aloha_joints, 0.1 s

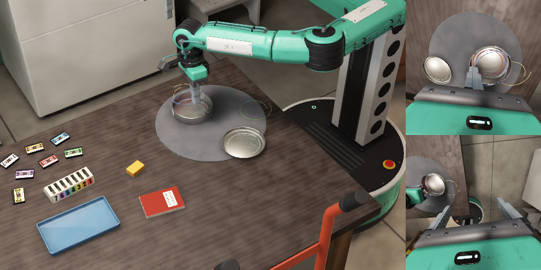R joints 108 39 -94 88 -77 98 -131, 639 -227 257, 0 0 -100, 0 -100 0, 110. L joints 93 9 -99 69 88 -91 47, 683 19 83, 5 19 -98, -23 -96 -19, 0. Torso joints 579. Camera 1526 1211 1393, -42 -57 -71, -80 60 -2
[1.619, 0.150, -1.723, 1.211, 1.528, -1.588, 0.826, 0.00, 1.880, 0.687, -1.638, 1.528, -1.338, 1.708, -2.292, 1.00, 0.579]

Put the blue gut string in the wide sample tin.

[1.620, 0.155, -1.724, 1.236, 1.528, -1.604, 0.842, 0.00, 1.880, 0.686, -1.639, 1.527, -1.339, 1.708, -2.292, 1.00, 0.579]
